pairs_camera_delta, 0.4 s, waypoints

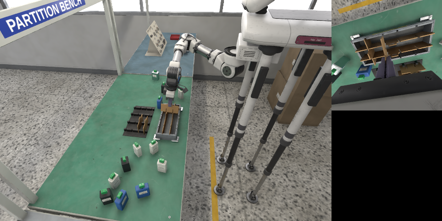R 26 -39 1151, -6 76 65, -16 64 -75, 2. Base. Camera 852, -2 -76 -64

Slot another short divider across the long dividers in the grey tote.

position x=+1 y=+17 z=+14 grip=-2 | base forward=+0 left=+0 turn_left=+0.0
